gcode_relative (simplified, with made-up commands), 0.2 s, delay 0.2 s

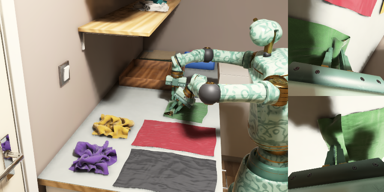R 578 -49 43, 2 17 -99, -100 6 -1, 6. L 570 73 24, 57 -3 -82, 82 -4 57, 21. Base. Camera 466 1579 740, 16 -91 -39, -98 -19 3

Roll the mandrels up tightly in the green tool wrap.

T1 G91 G1 X-0.4 Y-0.7 Z2.8 A0.0 B0.0 C0.0 S8.1
T2 G91 G1 X0.0 Y0.0 Z0.0 A0.0 B0.0 C0.0 S14.1
